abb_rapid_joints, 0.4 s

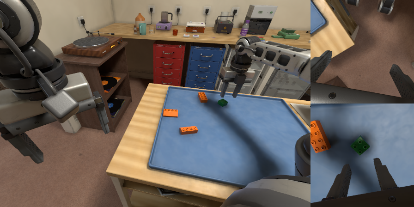R joints 63 85 -64 72 -92 88 22, 366 -606 862, 0 0 -100, -58 -81 0, 43. L joints 98 13 -76 105 -78 103 -86, 342 -9 997, 0 0 -100, 0 100 0, 110. Torso joints 340. Base. Camera 112 -47 1224, 65 -43 -62, -55 -84 0
T_ROB_R: MoveAbsJ [62.6,85.2,-64.0,71.7,-91.7,88.3,21.6], vmax, fine, tool0;
T_ROB_R: g_MoveTo 43.4;
T_ROB_L: MoveAbsJ [98.0,13.3,-76.5,104.8,-78.4,102.7,-86.2], vmax, fine, tool0;
T_ROB_L: g_MoveTo 110.0;
Set_torso [339.5];
Set_base [0.0,0.0,0.0];

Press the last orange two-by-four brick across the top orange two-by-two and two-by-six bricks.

T_ROB_R: MoveAbsJ [72.7,66.7,-68.8,53.7,-98.5,90.2,18.5], vmax, fine, tool0;
